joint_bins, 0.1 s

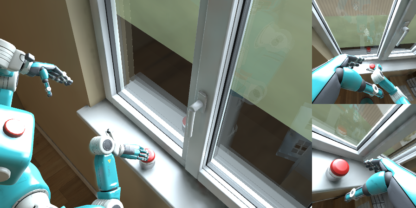R joints 42 9 -40 109 -10 -114 71, 387 -71 1360, 24 5 -97, 76 -63 16, 63, tips 10 -8 81, 14 70 82, 3 70 83, -8 70 80, -18 68 67. L joints 130 32 -50 92 -77 108 -66, 243 45 1709, 5 -74 -67, -92 -30 26, 63, tips 10 8 81, 14 -69 82, 3 -70 83, -8 -70 80, -19 -69 68. Torso joints 761. Camera 24 -555 2308, 46 48 -75, 73 -69 0

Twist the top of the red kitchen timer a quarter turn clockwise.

120 128 130 142 118 127 124 255 128 128 128 128 128 128 128 128 128 128 128 128 128 128 128 128 128 128 128 128 128 128 255 128 128 128 128 128 128 128 128 128 128 128 128 128 128 128 128
